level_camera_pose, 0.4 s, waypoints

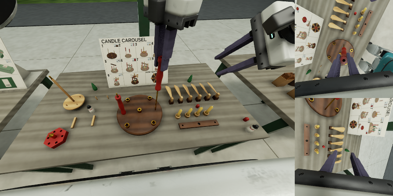R 269 206 319, -11 83 54, -6 -55 83, 50. L 46 187 291, 0 100 0, 59 0 -81, 22. Base. Head -6 52. Camera 499, 0 78 62, 100 0 0
R567551330489583554494445583050 L511547323500600500559500419022 B500500500 E500500

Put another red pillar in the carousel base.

L511549323500600500559500419000
